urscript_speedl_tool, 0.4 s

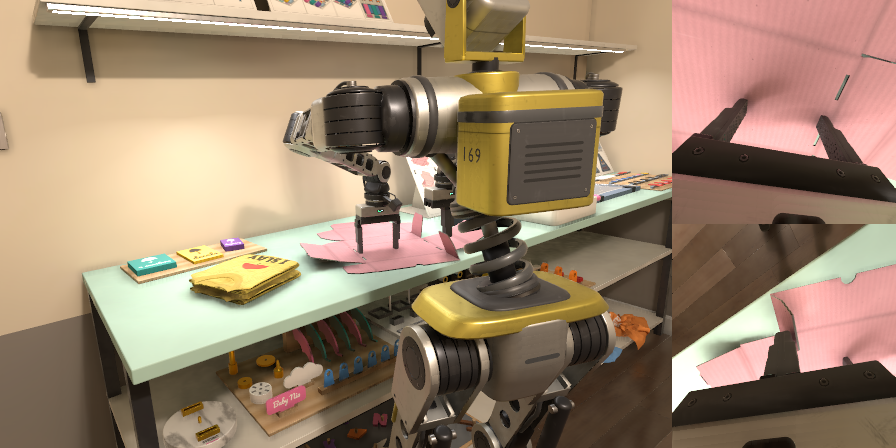R 277 323 1149, 0 100 1, -96 1 -28, 0. L 100 372 1207, 0 100 1, -96 0 -27, 94. Base. Camera 387, -1 24 97, 100 4 0

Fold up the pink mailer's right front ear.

speedl(in_tool([0.000, 0.073, 0.094, 0.00, 0.00, 0.00]), a=5) # right
rq_move(255) # right
speedl(in_tool([0.000, 0.000, 0.000, 0.00, 0.00, 0.00]), a=5) # left
rq_move(37) # left
set_base([0.000, 0.000, 0.000])
